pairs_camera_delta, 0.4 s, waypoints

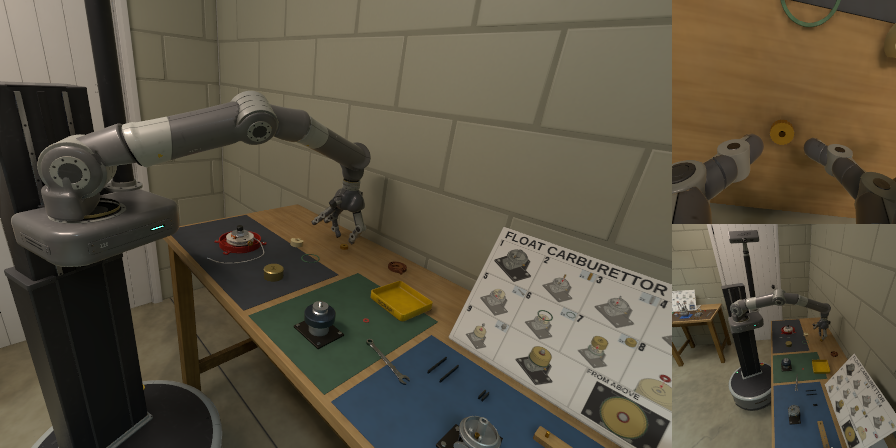R 32 39 1262, -10 91 39, -74 -33 58, 40, tips 0 -33 175, 30 125 157, 0 30 178, -30 119 162. Base. Camera 1418, 8 -92 -37

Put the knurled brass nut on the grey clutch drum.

position x=-1 y=+14 z=+6 rotation rx=+0.1 ry=+0.1 rz=-0.2 grip=+1 thumb thumb_x=+0 thumb_y=+0 thumb_z=+0 index index_x=+0 index_y=-1 index_z=+1 middle middle_x=+0 middle_y=+0 middle_z=+0 ring ring_x=+0 ring_y=+6 ring_z=-6 | base forward=+0 left=+0 turn_left=+0.0
